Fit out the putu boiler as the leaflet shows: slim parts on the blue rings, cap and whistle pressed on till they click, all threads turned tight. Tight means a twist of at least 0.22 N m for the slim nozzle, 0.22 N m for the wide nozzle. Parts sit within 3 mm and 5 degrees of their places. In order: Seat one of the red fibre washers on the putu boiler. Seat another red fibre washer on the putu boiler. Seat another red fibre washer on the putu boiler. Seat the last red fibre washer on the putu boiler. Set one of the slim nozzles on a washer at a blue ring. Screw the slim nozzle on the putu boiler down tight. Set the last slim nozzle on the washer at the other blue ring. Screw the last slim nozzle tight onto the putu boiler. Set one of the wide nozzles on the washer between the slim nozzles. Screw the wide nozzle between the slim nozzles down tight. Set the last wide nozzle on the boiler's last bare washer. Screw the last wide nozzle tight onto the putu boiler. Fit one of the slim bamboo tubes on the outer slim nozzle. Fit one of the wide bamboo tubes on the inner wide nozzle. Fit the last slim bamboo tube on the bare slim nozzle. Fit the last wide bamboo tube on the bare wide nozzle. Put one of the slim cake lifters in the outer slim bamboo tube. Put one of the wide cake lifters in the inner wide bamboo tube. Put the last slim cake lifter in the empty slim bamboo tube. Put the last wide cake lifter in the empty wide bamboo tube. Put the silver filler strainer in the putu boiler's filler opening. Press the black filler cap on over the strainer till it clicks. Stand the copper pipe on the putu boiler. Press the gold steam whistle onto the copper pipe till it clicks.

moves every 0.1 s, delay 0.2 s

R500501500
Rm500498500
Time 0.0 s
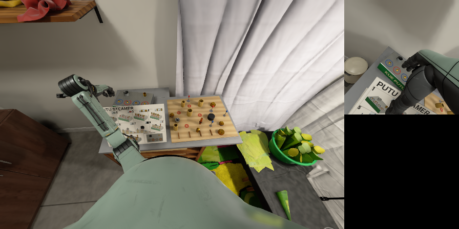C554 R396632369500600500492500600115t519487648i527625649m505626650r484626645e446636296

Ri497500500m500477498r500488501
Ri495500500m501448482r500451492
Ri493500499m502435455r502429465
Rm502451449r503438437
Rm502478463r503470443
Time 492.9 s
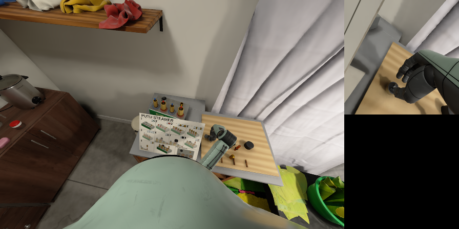C554 R577698348500600500529500596024t519534648i531578650m508578650r487548579e521665258

R501515500500500500500
R501514500
R501511500
R501508500
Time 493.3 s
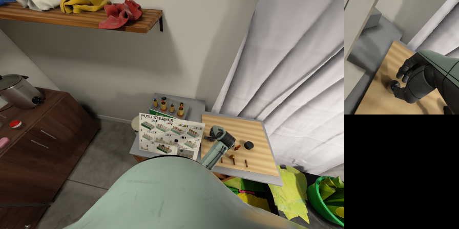C554 R577702347500600500528500596024t519534648i531578650m508578650r487548579e520665258

hold
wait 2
Rt500503500i500498500m500496500
Rt500504500i500496500m500495500
Rt500504500m500495500
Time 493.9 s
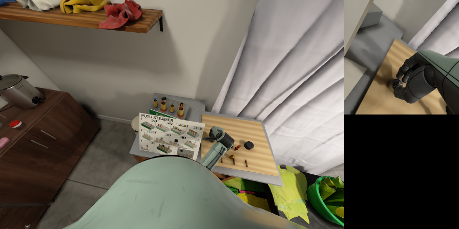C554 R577704347500600500528500596024t519534648i531578650m508578650r487548579e519665257

Rt500504500i500496500m500495500
Rt500504500i500496500m500495500
Rt500504500i500496500m500495500
Rt500504500i500496500m500495500
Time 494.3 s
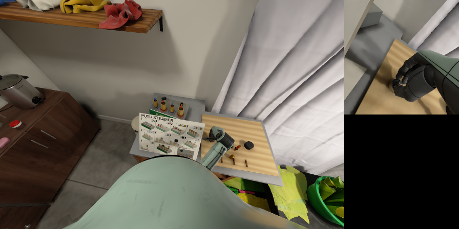C554 R577704347500600500528500596014t519539649i531573650m508571650r487548579e519665257

Rt500504500i500496500m500495500
Rt500504500i500496500m500495500
Rt500504500i500496500m500495499
Rt500501500i499500500m500499499
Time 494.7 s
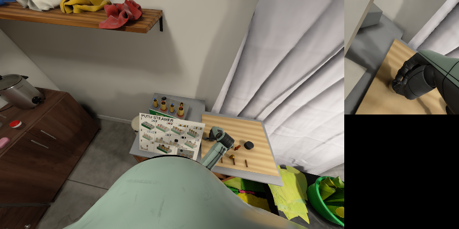C554 R577704347500600500528500596004t520544649i531569650m508566650r487548579e519665257

Rt500505498i499499499m500498498r500500499
Rt501509497i499497498m500497498r500500496
Rt501510496i499495498m500496498
R501499501r500500496
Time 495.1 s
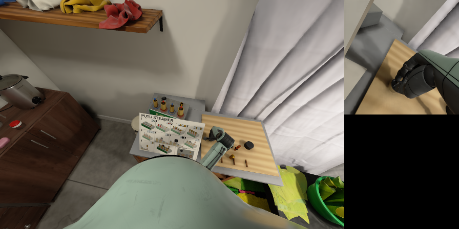C554 R577704347500600500528500596002t520545649i531568650m508564649r487548579e519665257

R501492501r500500497
R500483504t500504499m500499500r500500497
R497475509r500501497
R493467516r500501497
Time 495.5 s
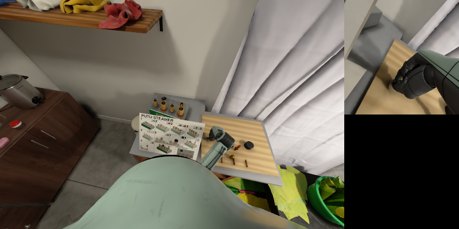C554 R577701348500600500528500596000t520547647i531568650m508562649r487548574e520665258

R489462523500501500500r500501497
R486461528500502501500t501507498r500501497
R484462530t501508498
R481468534499501500500i499494498r500501498
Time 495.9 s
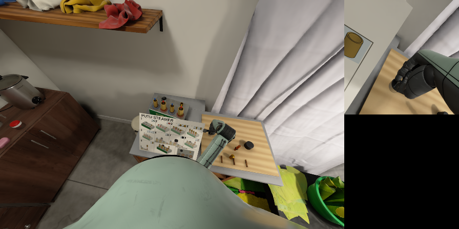C553 R573685356501600501529499596000t520546648i531568650m508562649r487550570e524663266

R478477540500501500500m500498499r500501498
R474484543500502501500i498493498r500502499
R472488544i498493498
R470490544501501500500
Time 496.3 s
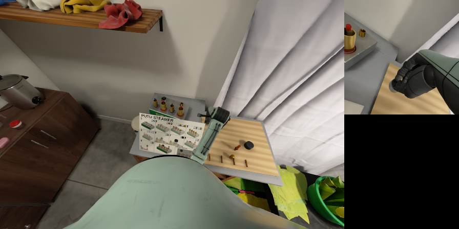C553 R564672369501600500531500595000t520547648i531568650m508562649r487551568e526660276

R468491543501502500500
R466491541500502500500
R465490540501502500500
R464491539501502500500
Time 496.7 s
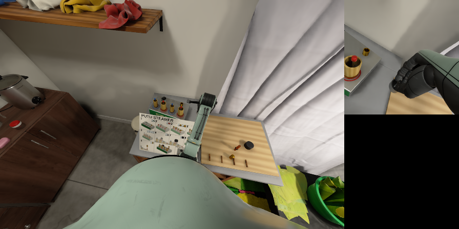C554 R548666391500600499535501594000t520547648i531568650m508562649r487552568e523653293

R462492538
R460495536501501500500
R459499534501502500500
R458504532501502500500
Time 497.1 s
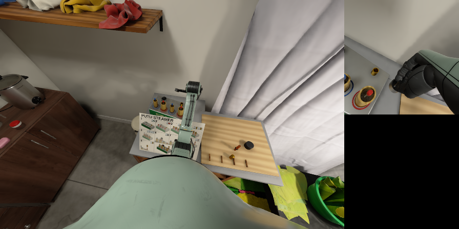C554 R533663405500600499537501593000t520547648i531568650m508562649r487552568e518648303

R457507531501502500500
R457513529500502500500t501508497m500499500
R458519527
R459523525501501500500
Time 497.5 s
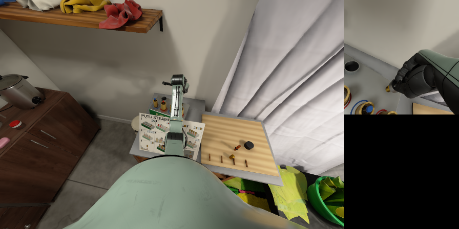C554 R512664421500600499540500591000t520547648i531568650m508562649r487552568e507639314

R459524523501502500500
R463523520
R469520517501501500500
R477515512
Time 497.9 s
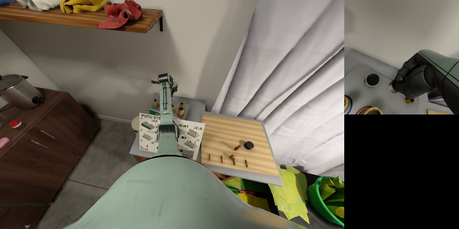C554 R492673432500600499543501590000t520547648i531568650m508562649r487552568e497632321

R485510508
R493507505501501501500
hold
R501502500t501506498m499500500
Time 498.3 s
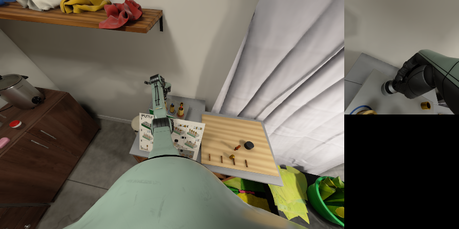C554 R483679437501600499544500590000t520547648i531568650m508562649r487552568e493627324

Rt501505499i499494498
Rr500499500
hold
Rm501501500
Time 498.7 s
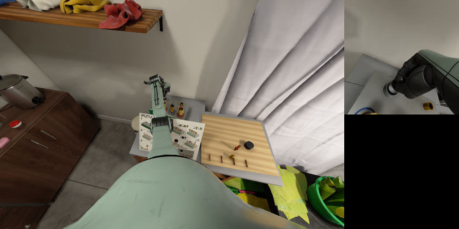C554 R482679437500600500544500590000t519546648i531568650m508562649r487552568e493627324

R501500499
hold
hold
hold
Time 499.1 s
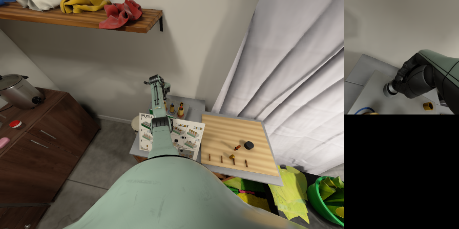C554 R482679437500600500544500590000t519546648i531568650m508562649r487551568e493627324

R502503499
R502505499
R502507499
R502508500
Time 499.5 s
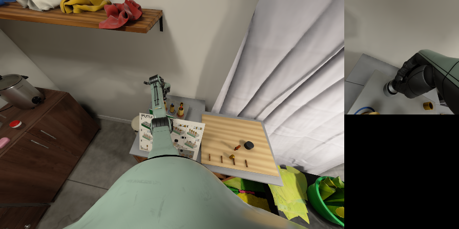C554 R482680437500600500544500590000t519546648i531568650m508563649r487551568e493627324

R502509500
R501510500
R501512499
R501511499501500500500
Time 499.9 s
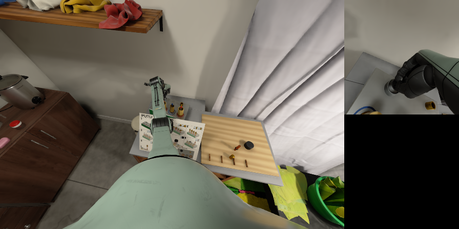C554 R483683437500600500544500590000t519546648i531568650m508563649r487551568e493627324

R501509499
R501506500
R501503500
hold
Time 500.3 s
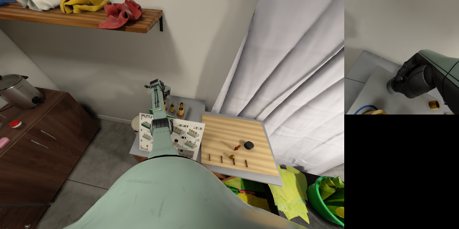C554 R483687437500600500544500590000t519546648i531568650m508563649r487551568e493628323

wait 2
Rt501503499i499497499
R501501500499501500500t500501500i500500501
Rt500499500i500501500
R501501500500501500500t500499500m500501500
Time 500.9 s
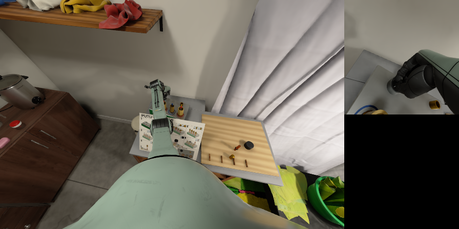C553 R483687437500600500544500590000t519546648i531568650m508563649r487551568e493628323

R502502500500502500500t500499500i500501499m500502500
R502500500t500498500m500503500
R501494500t500495500i500505500m500507501r500500501
R503488499t500491500i500509499m500514500r500498506
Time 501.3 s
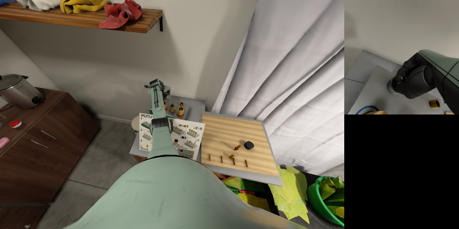C554 R483687437500600500546500589003t519545648i532570650m508563649r487551568e493627324

R508480496t500489500i499511500m500514500r500499506
R515474492t500488500i499511500m500513500r500499506
R525471488t500488500i499510500m500511500r500499506
R534471484t500488500i500510500m500511500r500499505
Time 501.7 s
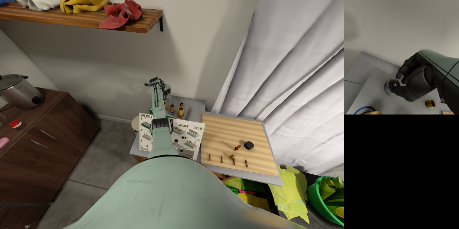C554 R484682436500600500547500589021t519537649i532578649m508576649r487550572e494629323

R541474481t500488500i500511500m500511500r500499504
R544480478t500488500i500511500m500511500
R546485477t500490500i500509500m500510500
R548489476r500500501
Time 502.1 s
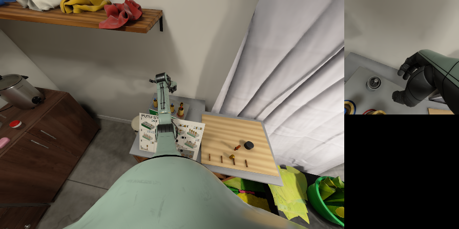C554 R499667428500600501546499589052t519521649i531592650m508591649r487549579e502637316

R548493476
R548497476
R549502475499499500500
R548506475
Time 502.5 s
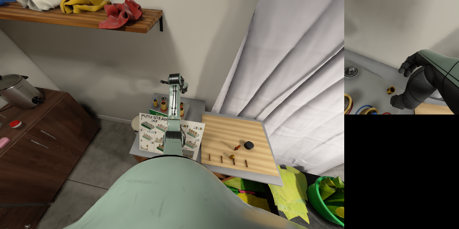C554 R520662418500600501546499589067t519513649i531599650m508599649r487549580e512643310

R547510474
R546512475
R545514475
R545515475
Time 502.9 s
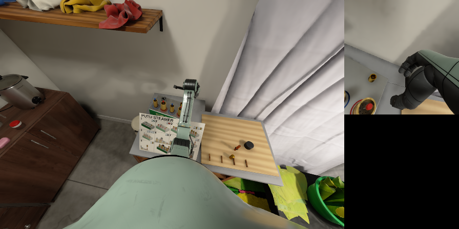C554 R538664407500600501545499589067t519513649i531599650m508599649r487549580e519647303

R545515475
R545515474
R545515474
R544515474
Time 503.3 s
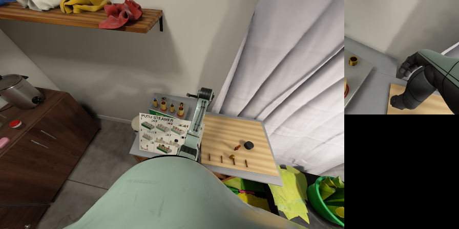C554 R560670395500600500545500589067t519513649i531599650m508599649r487549580e528652293

R544516474
R544516474
R544516474
R544516473
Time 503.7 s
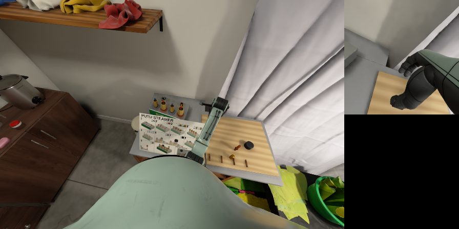C554 R580676383500600500545500589067t519513649i531599650m508599649r487549580e534654286

R544516473500499500500
R544516473
R543516473
R543516473
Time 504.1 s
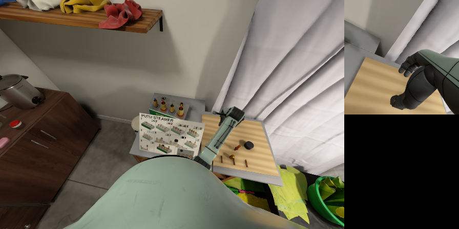C554 R599683370499600500545500590067t519513649i531599650m508599649r487549580e541654280

R543516473
R543516472
R544516472
R544516472
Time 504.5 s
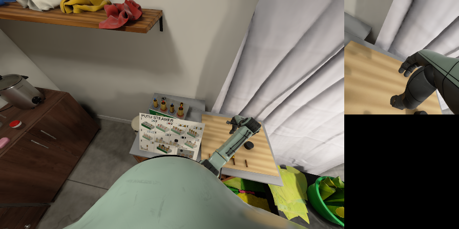C554 R618689358499600500545500590067t519513649i531599650m508599649r487549580e549652276

R542517472
R541516474
R536514478
R530512482
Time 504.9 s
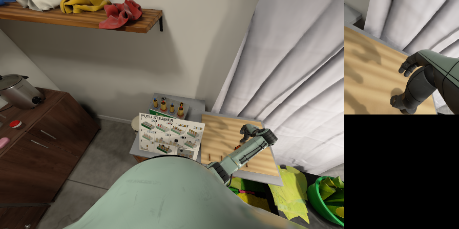C554 R636696345499600500545500590067t519513649i531599650m508599649r487549580e560647273

R522509487500499499500
R515507492
R509505497
hold
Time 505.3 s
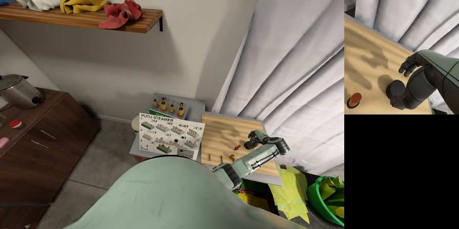C554 R647699337500600501544500590067t519513649i531599650m508599649r487549580e566643272

hold
hold
R503503501
hold
R504504502
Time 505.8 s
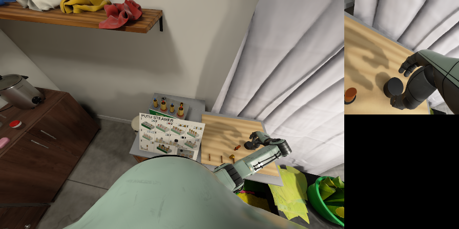C554 R648699337500600500544499590067t519513649i531599650m508599649r487549580e566643272

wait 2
R503503501
hold
R503504501
R503509502
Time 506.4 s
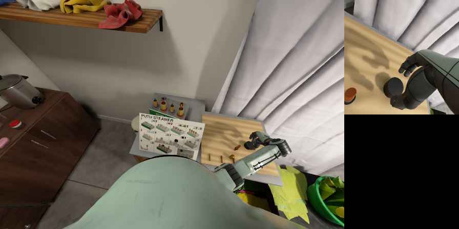C554 R648700337500600500544499590067t519513649i531599650m508599649r487549580e566643272

R503515502
R503518502
R504518502
R504515501
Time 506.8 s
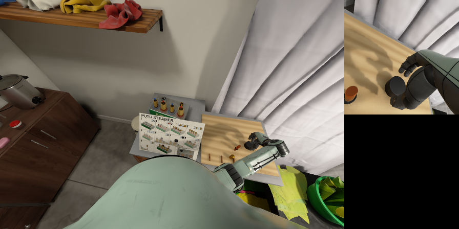C554 R648704337500600500544500590067t519513649i531599650m508599649r487549580e566643272

R504510501
R503507501
hold
hold
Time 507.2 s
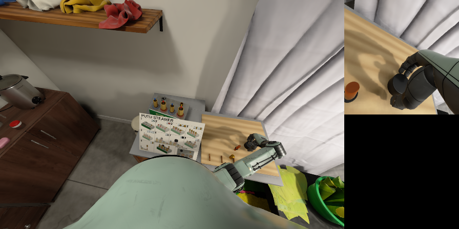C554 R648708337500600500544499590067t519513649i531599650m508599649r487549580e567642272

R504503502
Rt501504500i500498500m500499500
Rt501507500i500495500m500495500
Ri500495500
Rt500505500i500495500m500495500
Rt500504500i500495500m500496500
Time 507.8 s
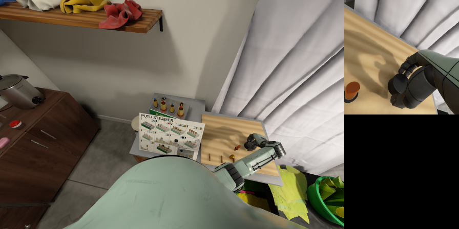C554 R648708337500600500544499590058t520518649i531595650m508596649r487549580e567642272

Ri500495500m500496500
Rt500503500i500495500m500496500
Rt499500500i499500500m500501500
Rt501515498i499494499m500494499r500500498
